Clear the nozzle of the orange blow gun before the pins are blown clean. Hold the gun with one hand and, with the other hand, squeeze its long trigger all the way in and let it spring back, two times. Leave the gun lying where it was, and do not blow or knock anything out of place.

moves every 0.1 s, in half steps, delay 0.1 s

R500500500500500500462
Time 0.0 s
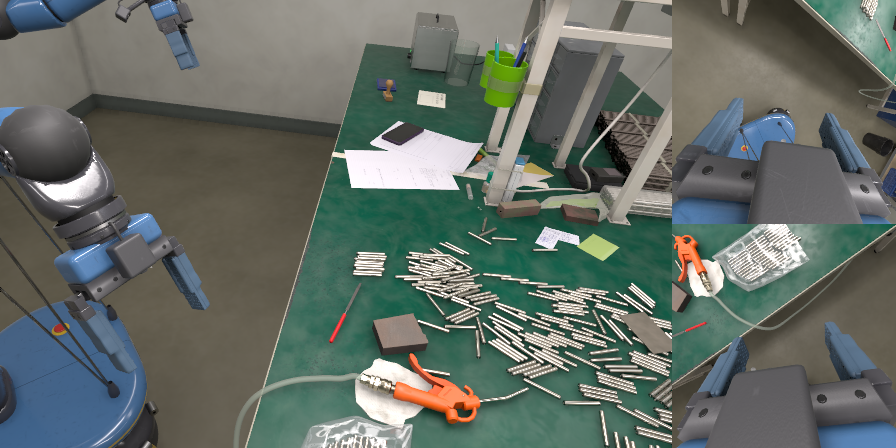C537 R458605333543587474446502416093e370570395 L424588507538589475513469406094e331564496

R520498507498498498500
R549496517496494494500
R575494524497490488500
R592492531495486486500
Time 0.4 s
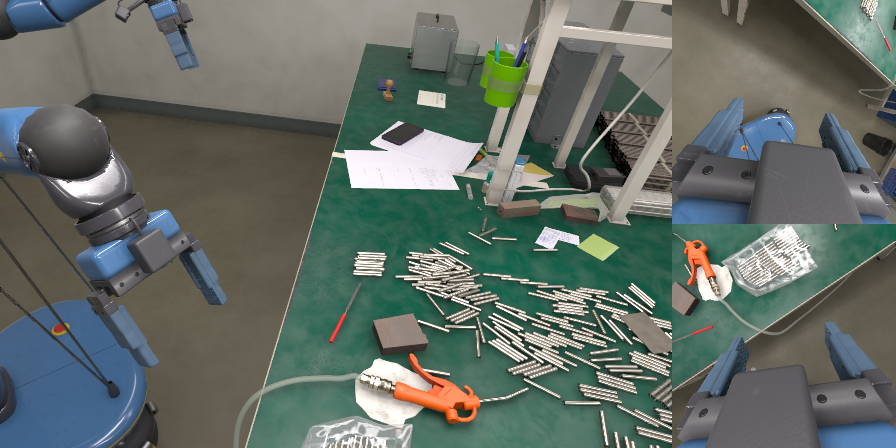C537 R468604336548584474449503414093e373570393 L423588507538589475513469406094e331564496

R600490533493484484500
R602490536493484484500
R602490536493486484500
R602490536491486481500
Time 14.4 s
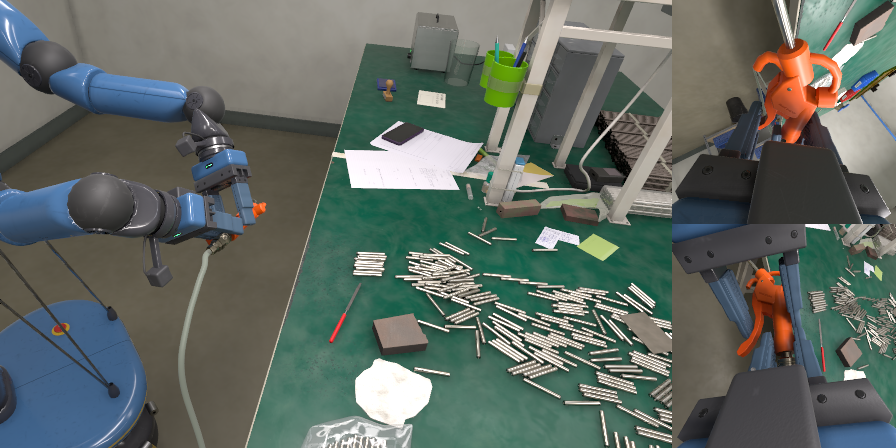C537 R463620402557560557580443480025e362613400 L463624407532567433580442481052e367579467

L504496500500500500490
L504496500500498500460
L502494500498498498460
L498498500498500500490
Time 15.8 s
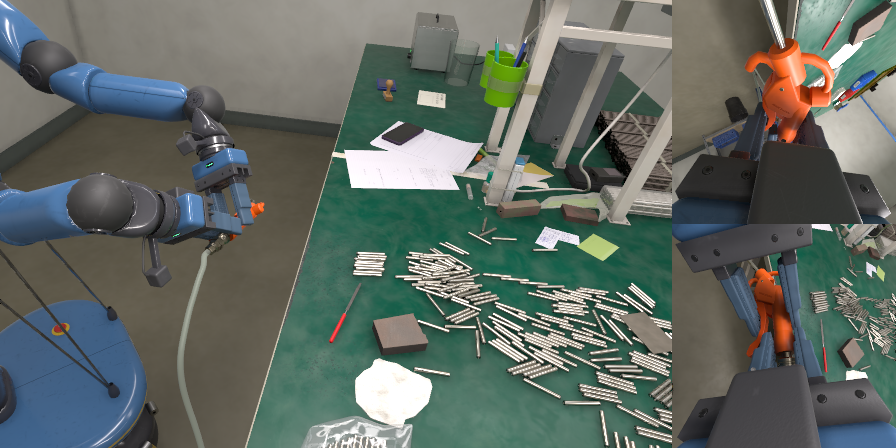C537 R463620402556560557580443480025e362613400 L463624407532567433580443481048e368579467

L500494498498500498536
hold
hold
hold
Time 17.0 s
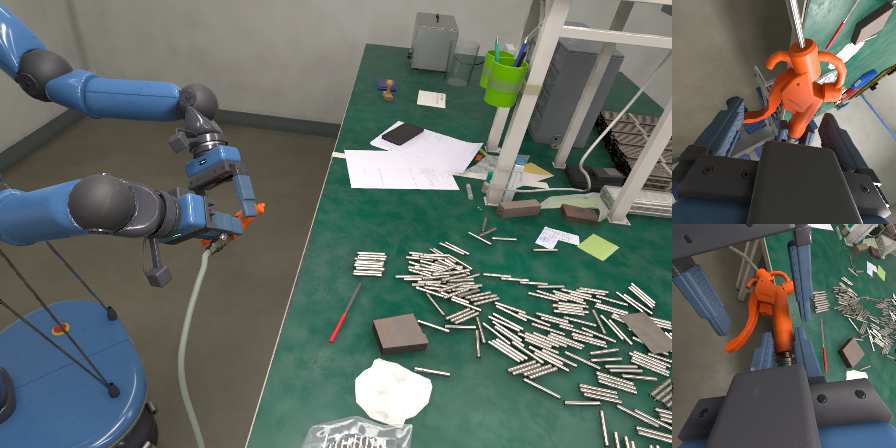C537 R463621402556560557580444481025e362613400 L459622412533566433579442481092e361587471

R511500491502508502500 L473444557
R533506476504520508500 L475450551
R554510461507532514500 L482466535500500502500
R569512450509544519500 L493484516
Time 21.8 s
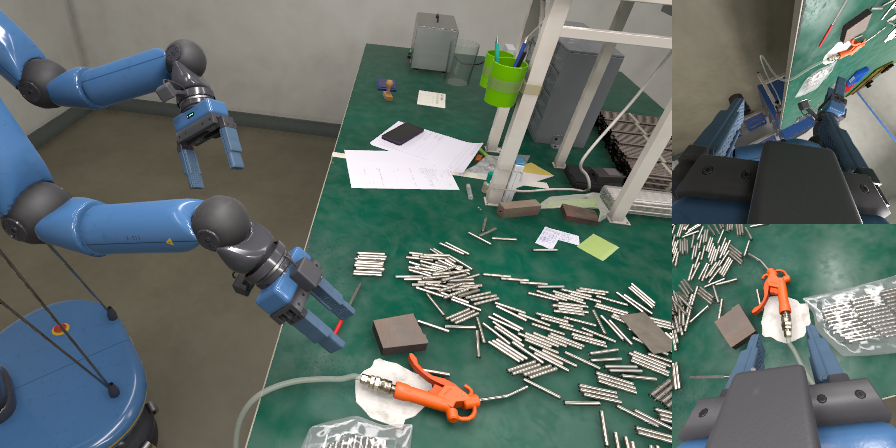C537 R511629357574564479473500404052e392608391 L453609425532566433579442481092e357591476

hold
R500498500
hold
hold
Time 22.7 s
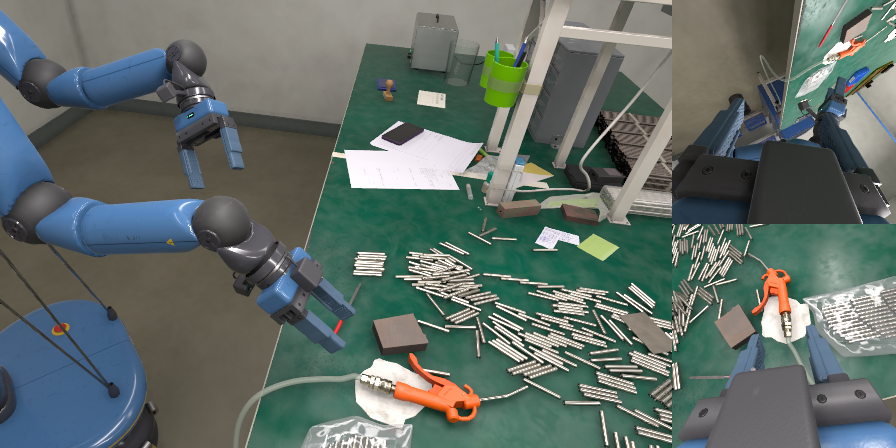C537 R511629357574564479473500404052e392608391 L453609425532566433579442481092e357591476

done
